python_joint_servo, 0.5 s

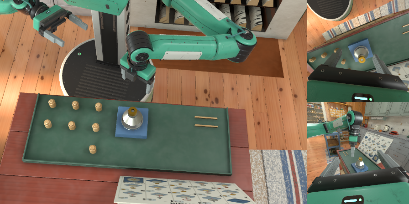R joints 78 45 -75 144 26 -32 -132, 408 39 317, 35 93 -7, 91 -32 25, 110. L joints 86 60 -69 122 -83 105 -138, 468 276 204, -1 0 -100, 36 93 -1, 90. Torso joints 564. Base. Camera 1094 403 1233, -48 -5 -88, -22 97 7
right.servo_j([1.356, 0.786, -1.312, 2.512, 0.448, -0.554, -2.310])
right.gripper.move(0.110)
left.servo_j([1.492, 1.042, -1.209, 2.138, -1.440, 1.837, -2.408])
left.gripper.move(0.090)
torso.move(0.564)
base.move(0.000, 0.000, 0.000)

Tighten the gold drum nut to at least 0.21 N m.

finish()
